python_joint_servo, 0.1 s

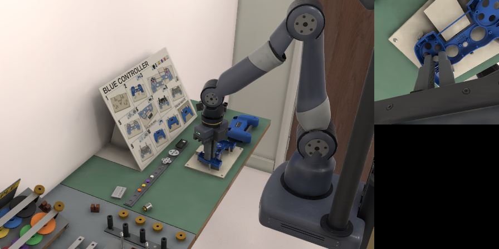R joints -14 19 114 0 48 35, 367 75 43, -1 0 -100, -36 -93 1, 9. Torso joints 459. Base. Camera -60 1180 858, 36 -78 -51, -90 -44 4
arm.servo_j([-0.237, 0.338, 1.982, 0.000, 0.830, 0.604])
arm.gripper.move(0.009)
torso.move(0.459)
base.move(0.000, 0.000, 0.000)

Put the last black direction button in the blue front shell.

arm.servo_j([-0.238, 0.342, 1.985, 0.000, 0.823, 0.605])
arm.gripper.move(0.007)
